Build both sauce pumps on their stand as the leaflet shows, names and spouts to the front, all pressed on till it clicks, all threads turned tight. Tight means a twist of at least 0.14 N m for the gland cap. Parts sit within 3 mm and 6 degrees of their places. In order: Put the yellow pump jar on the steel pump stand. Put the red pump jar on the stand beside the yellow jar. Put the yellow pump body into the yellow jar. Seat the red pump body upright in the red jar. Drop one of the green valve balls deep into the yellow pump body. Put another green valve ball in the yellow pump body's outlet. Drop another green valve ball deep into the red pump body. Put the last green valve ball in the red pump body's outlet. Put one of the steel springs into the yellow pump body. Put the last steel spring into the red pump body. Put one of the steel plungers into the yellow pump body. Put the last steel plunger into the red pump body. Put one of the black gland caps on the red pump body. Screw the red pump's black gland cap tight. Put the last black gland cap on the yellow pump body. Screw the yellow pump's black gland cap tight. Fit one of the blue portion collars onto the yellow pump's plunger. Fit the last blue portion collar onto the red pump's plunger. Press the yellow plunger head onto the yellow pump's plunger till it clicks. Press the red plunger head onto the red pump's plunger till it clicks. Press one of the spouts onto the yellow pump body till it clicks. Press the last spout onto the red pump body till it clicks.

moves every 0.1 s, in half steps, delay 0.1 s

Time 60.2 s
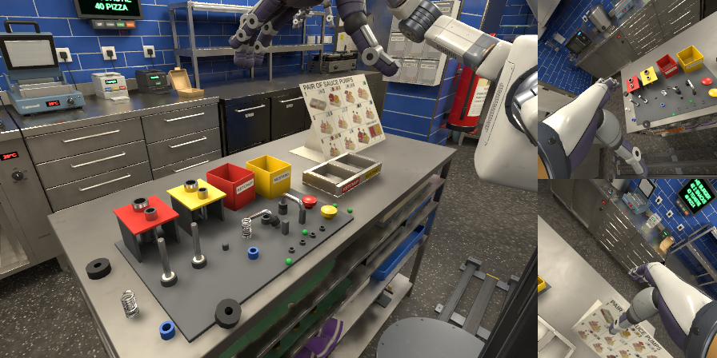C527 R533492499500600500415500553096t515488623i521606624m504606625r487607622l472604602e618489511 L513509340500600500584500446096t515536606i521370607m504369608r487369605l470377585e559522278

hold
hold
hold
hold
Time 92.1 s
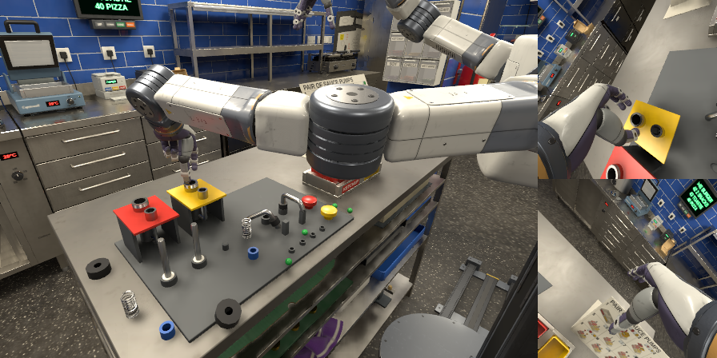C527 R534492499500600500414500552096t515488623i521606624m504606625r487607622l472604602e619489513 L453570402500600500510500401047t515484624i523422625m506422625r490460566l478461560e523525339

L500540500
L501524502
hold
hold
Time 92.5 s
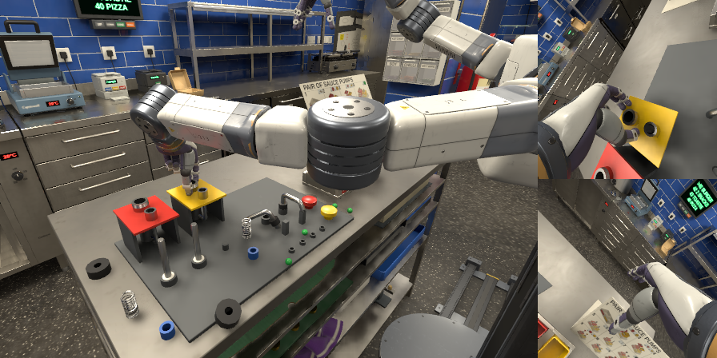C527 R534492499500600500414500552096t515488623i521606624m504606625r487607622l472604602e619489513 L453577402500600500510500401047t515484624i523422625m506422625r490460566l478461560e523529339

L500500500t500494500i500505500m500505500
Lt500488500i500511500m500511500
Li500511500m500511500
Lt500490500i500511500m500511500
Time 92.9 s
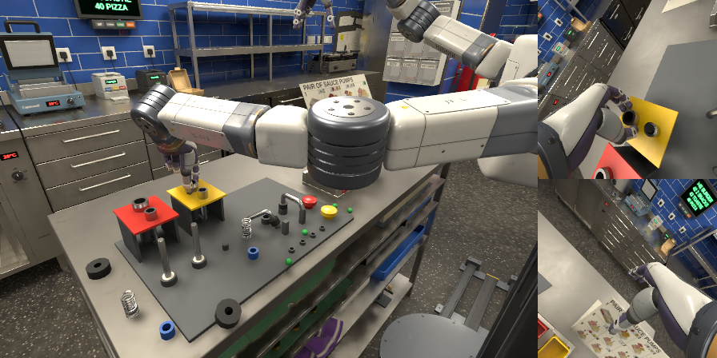C527 R534492499500600500414500552096t515488623i521606624m504606625r487607622l472604602e619489513 L453577402500600500510500401032t515477624i523429625m506430625r490460566l478461560e523529339

Lt500500499i500499500m500499500
Lt501489497i499503499m500502498r500500498l500500498
Lt502477492i499508497m500507496r500500497
Lt503472490i499512496m500511495r500500497l501500497
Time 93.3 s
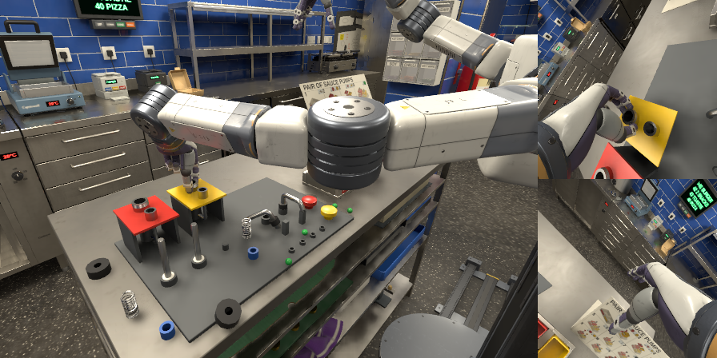C527 R534492499500600500414500552096t515488623i521606624m504606625r487607622l472604602e619489513 L453577402500600500510500401026t515473624i523432625m506433624r490460565l478461559e523529339

Lt503475491r500500497
Lt503473490i498515495m499514495r500500497l501499498
Lr500500497l501500498
Li498515496r500500497l500500498
hold
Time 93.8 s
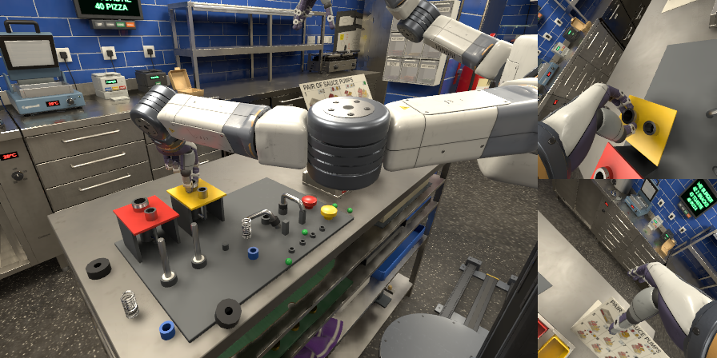C527 R534492499500600500414500552096t515488623i521606624m504606625r487607622l472604602e619489513 L453577402500600500510500401023t515472623i524433624m505434624r490460561l479460556e523529339

Lt504472490r500499497l500500498
hold
L500494500i497514496l500499498
L502472499r499499498l500499498
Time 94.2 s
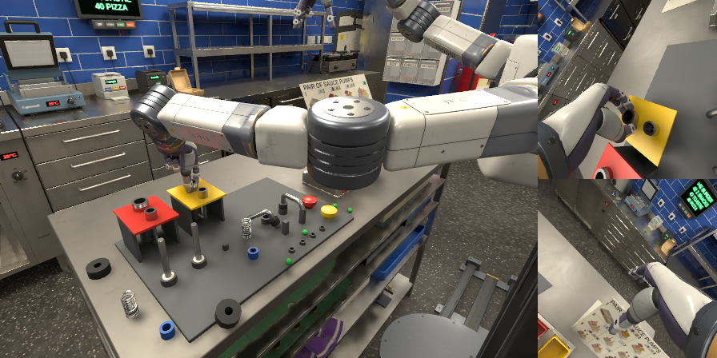C527 R534492499500600500414500552096t515488623i521606624m504606625r487607622l472604602e619489513 L453577402500600500510500401023t515472624i524434625m505435624r491459558l479460553e523529339

L502444501
L510408508e501456489
L524384514i498515495m501512495r500498499l500499499e501446487
L551378530e504448476
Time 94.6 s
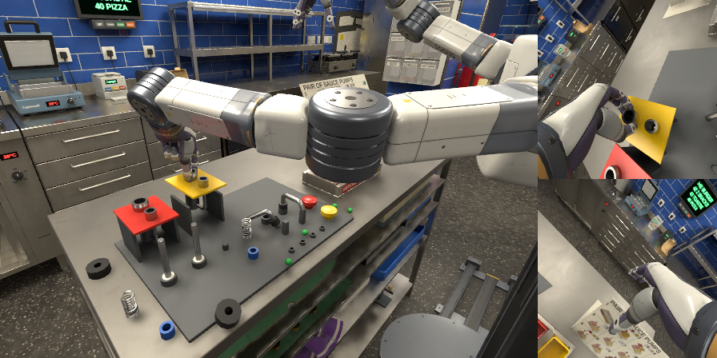C527 R533492499500600500414500552096t515488623i521606624m504606625r487607622l472604602e619490513 L453568403500600500510500401023t516472624i524433625m505435624r490459556l478459551e523524338

L576394546e508460469
L599428561e511474464
L609456568500502500500e507482473
L620482576e507488480
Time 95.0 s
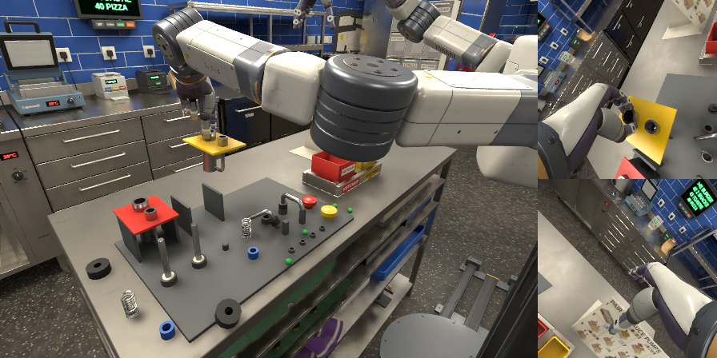C527 R534492499500600500414500552096t515488623i521606624m504606625r487607622l472604602e619490513 L467547411499600500511500401023t516472624i524433625m506435624r490457556l478458551e524516332

L622494577
L626500576
L624498577
L622498577e495484526
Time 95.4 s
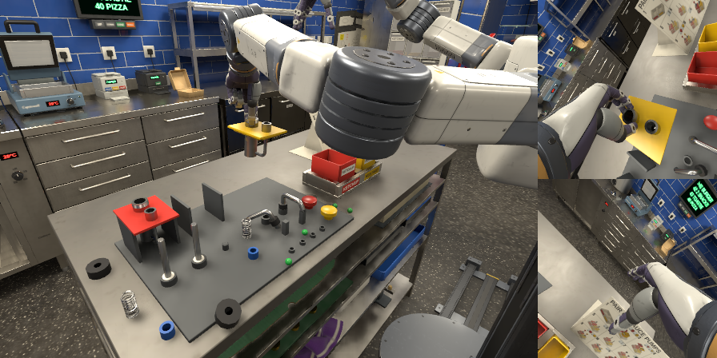C527 R534492499500600500414500552096t515488623i521606624m504606625r487607622l472604602e619490513 L494545428499600500510500400023t516472624i524433625m506435624r490457556l478458551e525514331

L622498577e493482535
L622500577e492478548
L621500575e492480562
L622500577499502498500e493478574
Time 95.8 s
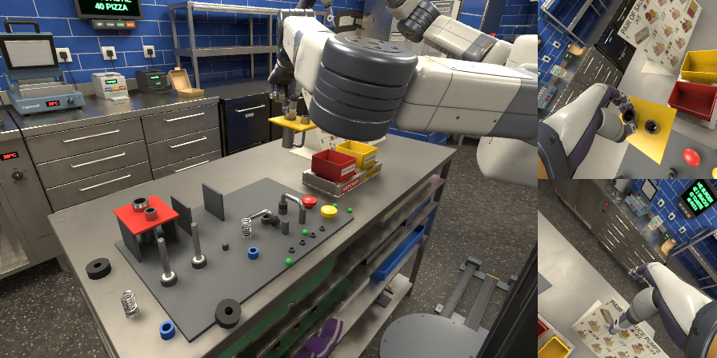C527 R534492499500600500414500552096t515488623i521606624m504606625r487607622l472604602e619489513 L516545441499600500510500400023t516472624i524433625m506435624r490457556l478458551e524511337

L621498575e496474580
L621500575
L621504575
L617520572
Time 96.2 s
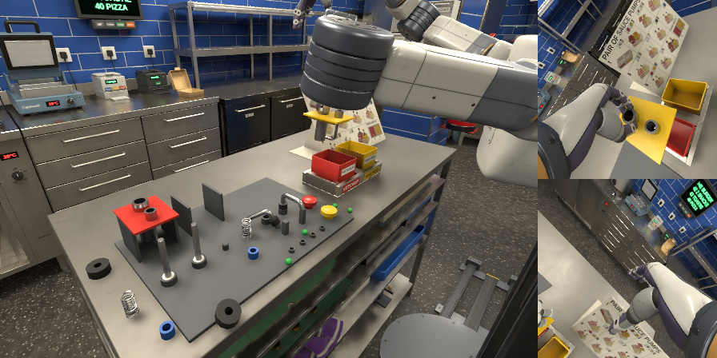C527 R534492499500600500414500552096t515488623i521606624m504606625r487607622l472604602e619489513 L540545457500600500509500400023t516472624i524433625m506435624r490457556l478458551e523506353

L607542567
L582574551e510518578
L555594535e507534556
L527588516t501473490m499512496
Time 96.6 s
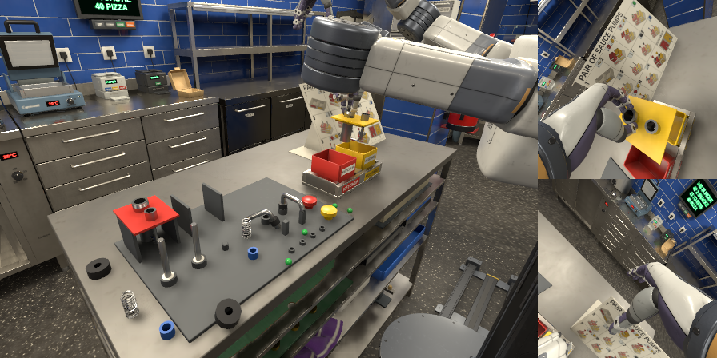C527 R534492499500600500414500552096t515488623i521606624m504606625r487607622l472604602e619489513 L562553470500600500509500400023t516472624i524433625m506435624r490457556l478458551e525506372

L509564504
L502534499
hold
hold
